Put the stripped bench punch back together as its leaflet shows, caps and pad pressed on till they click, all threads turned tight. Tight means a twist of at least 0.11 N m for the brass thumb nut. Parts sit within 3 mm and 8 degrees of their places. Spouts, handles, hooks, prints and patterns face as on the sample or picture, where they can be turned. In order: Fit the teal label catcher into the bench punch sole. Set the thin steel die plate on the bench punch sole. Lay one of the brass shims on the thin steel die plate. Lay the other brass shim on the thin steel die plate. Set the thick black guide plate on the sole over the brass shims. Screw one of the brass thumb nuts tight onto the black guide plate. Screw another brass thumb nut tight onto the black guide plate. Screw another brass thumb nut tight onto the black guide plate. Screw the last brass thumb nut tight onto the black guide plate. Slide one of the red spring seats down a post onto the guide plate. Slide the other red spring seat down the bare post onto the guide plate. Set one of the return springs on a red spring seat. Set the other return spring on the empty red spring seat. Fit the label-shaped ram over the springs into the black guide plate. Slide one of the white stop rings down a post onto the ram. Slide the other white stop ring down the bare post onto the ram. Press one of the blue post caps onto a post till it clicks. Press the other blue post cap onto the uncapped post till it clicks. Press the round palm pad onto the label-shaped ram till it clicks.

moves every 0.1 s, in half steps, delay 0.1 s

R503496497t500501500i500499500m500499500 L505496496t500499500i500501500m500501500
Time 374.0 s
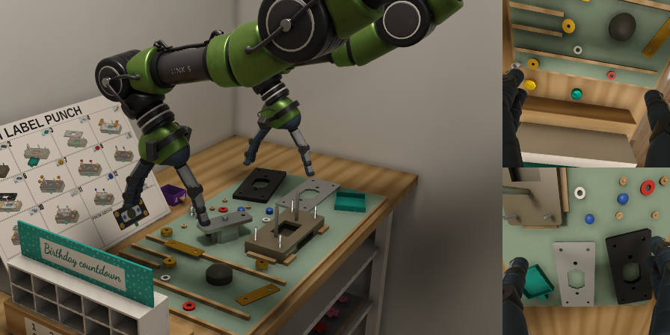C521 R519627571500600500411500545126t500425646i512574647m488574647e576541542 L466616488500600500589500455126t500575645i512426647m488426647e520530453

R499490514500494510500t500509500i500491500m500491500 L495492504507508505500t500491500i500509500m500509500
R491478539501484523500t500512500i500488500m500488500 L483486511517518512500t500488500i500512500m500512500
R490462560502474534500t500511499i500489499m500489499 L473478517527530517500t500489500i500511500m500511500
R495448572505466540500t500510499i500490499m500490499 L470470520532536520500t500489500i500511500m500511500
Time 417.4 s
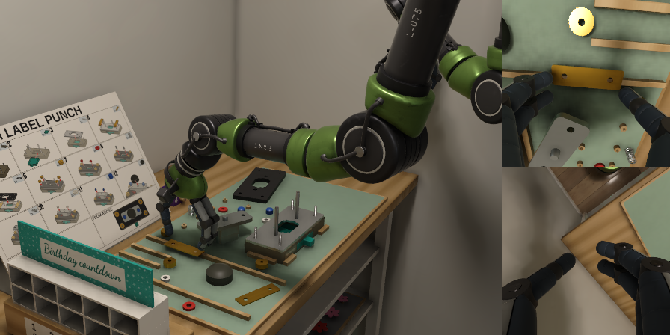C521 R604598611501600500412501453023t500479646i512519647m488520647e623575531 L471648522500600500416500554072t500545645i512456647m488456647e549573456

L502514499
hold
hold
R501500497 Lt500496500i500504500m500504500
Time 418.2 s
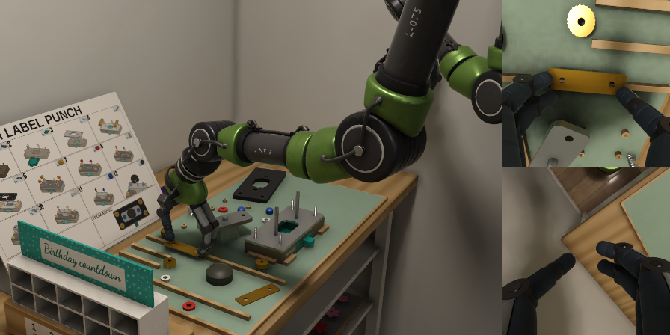C521 R604598611501600500412501453023t500479646i512519647m488520647e624575531 L471650522500600500416500553066t500542645i512456646m488461647e548573456

Lt500495500i500505500m500505500
Lt500495500i500500501m500505500
Lt500500501i500499500m500505500
Lt500501500m500505500
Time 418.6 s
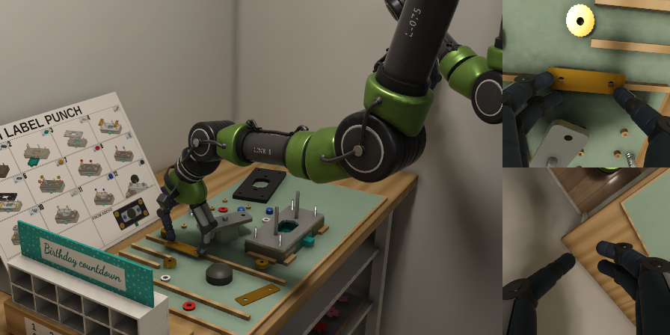C521 R604598611501600500412501453023t500479646i512519647m488520647e624575531 L471650522500600500415500553060t500539645i512457646m488466647e548573456

L502504496t500501500m500505500
Lm500505500
Lm500505500
Lm500505500
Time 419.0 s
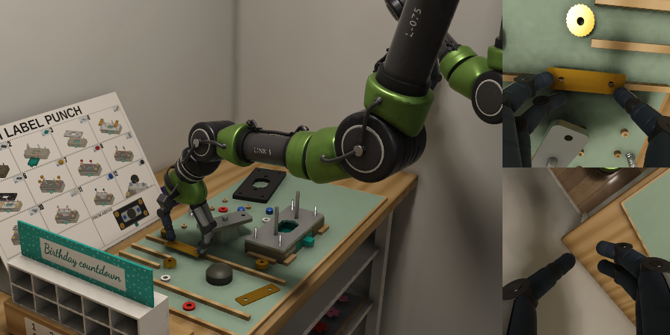C521 R604598611501600500412501453023t500479646i512519647m488520647e624575531 L471650522500600500415500553057t500539646i512457646m488472647e548573456

Lm500505500
Lm500505500
Lm500505500
Lm500505500
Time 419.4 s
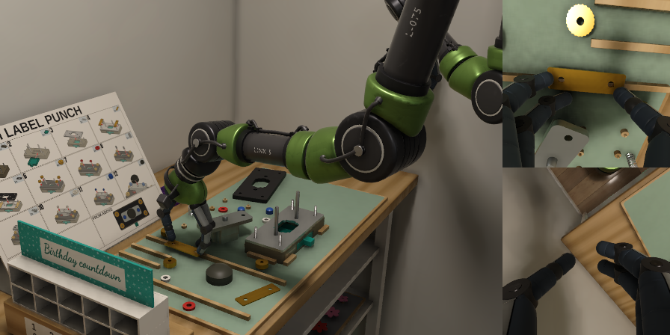C521 R604598611501600500412501453023t500479646i512519647m488520647e624575531 L471650522500600500415500553054t500539646i512457646m488478647e548573456

Lm500505500
Lm500505500
Lm500506500
Lm500506500
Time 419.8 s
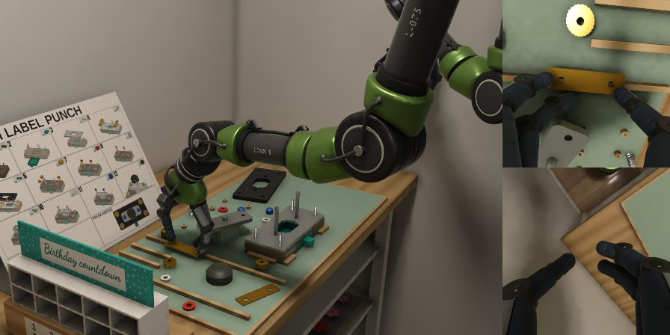C521 R604598611501600500412501453023t500479646i512519647m488520647e624575531 L471650522500600500415500553051t500539646i512457646m488484647e548573456

Lm500506500
Lm500506500
Lm500506500
Lm500506500
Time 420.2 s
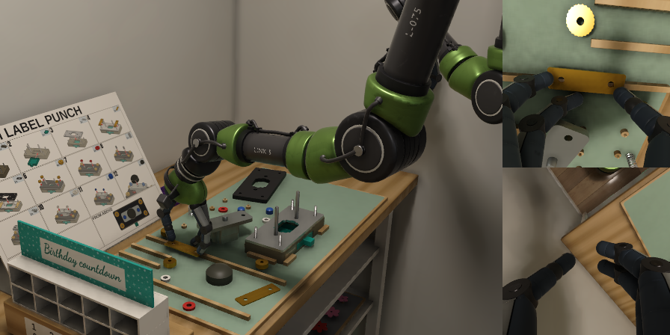C521 R604598611501600500412501453023t500479646i512519647m488520647e624575531 L471650522500600500415500553048t500539646i512457646m488491647e548573456

Lt500494499i500505500m500504498
Lt500487498i500510500m500507496
Lt500482497i500515500m500509495
Li500515499
